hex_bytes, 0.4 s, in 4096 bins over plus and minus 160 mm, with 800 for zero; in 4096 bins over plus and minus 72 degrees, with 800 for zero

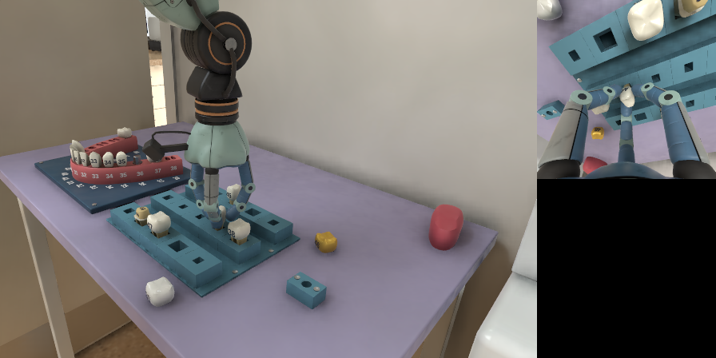R -66 284 512, 0 100 0, 10 0 100, 17, tips 0 -17 146, 15 8 147, -15 8 146. Base. Camera 335, 1 40 92, 100 -4 0

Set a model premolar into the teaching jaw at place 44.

800800771800800800FA9800800800800800800800800800800800800
